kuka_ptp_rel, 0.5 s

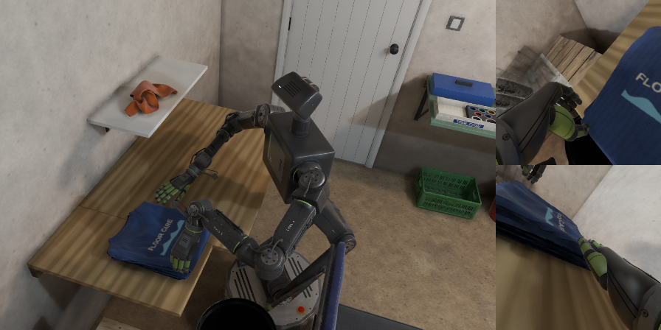R joints 19 53 -48 114 16 -26 36, 473 -150 20, 39 24 -89, 75 48 46, 30, tips 55 104 74, 27 143 97, 4 154 102, -18 145 97, -40 123 85. L joints 69 43 -73 106 47 -100 96, 504 220 107, -10 -9 -99, -75 -64 14, 42, tips 15 -18 124, 21 -75 126, 4 -75 125, -13 -76 122, -28 -78 109. Torso joints 411. Base. Camera 628 1110 1327, -27 -71 -65, -95 29 7

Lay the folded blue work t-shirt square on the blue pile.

R: GRIP(29.2)
L: PTP_REL {A1 -2.23, A2 -0.43, A3 -0.32, A4 -1.90, A5 -0.42, A6 1.26, A7 1.03}
L: GRIP(42.3)
